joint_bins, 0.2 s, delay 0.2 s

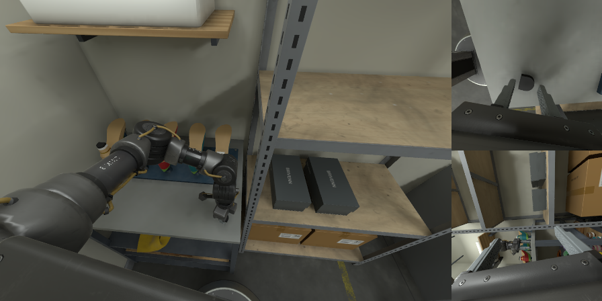R joints -47 2 -12 64 15 79 -90, 75 -215 -26, 99 9 10, 11 -11 -99, 110. L joints 71 12 -109 96 -68 -21 73, 419 92 29, 0 0 -100, 98 -18 0, 46. Torso joints 848. Base. Camera 128 19 744, 67 16 -73, 23 -97 0

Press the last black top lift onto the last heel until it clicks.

128 128 128 128 128 128 128 255 128 128 128 127 128 128 127 62 128 128 128 128
